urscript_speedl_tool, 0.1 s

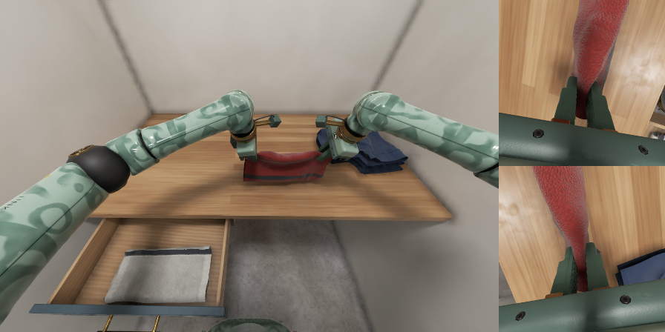R 238 373 412, -21 92 32, 1 -32 95, 12. L 15 372 410, 22 93 30, 0 31 -95, 13. Base. Head 0 46. Camera 1326, 0 72 70, 100 0 0

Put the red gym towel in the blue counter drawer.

speedl(in_tool([0.128, -0.042, -0.014, 0.00, 0.00, 0.00]), a=5) # right
rq_move(236) # right
speedl(in_tool([-0.111, 0.044, -0.065, 0.00, 0.00, 0.00]), a=5) # left
rq_move(234) # left
set_base([0.000, 0.000, 0.00])
set_head([0.00, 0.00])
